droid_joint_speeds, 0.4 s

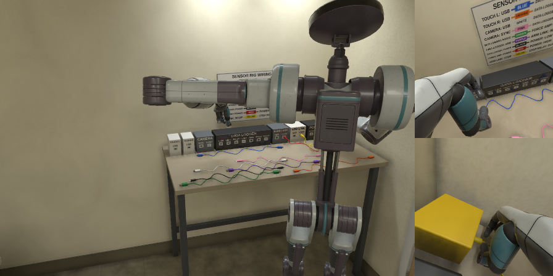R joints 64 7 -46 55 2 -91 97, 904 -131 40, 12 5 -99, 41 -91 1, 6, tips 25 39 133, 26 78 136, 8 54 93. L joints 90 109 -95 136 46 -55 88, 430 516 217, 16 -20 -97, -78 -63 0, 11, tips 24 -36 134, 26 -81 135, 8 -54 93. Torso joints 556. Base. Camera -1293 136 817, 90 25 -36, 26 -96 -2

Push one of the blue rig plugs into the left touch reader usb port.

[0.02, 0.02, 0.02, 0.08, 0.01, -0.08, -0.03, 0.95, 0.000, 0.000, 0.000, 0.000, 0.000, 0.000, 0.000, 0.000, 0.000, 0.00, 0.00, 0.00, 0.00, 0.00, 0.00, 0.00, 0.91, 0.000, 0.000, 0.000, 0.000, 0.000, 0.000, 0.000, 0.000, 0.000, 0.000, 0.000, 0.000, -0.002]
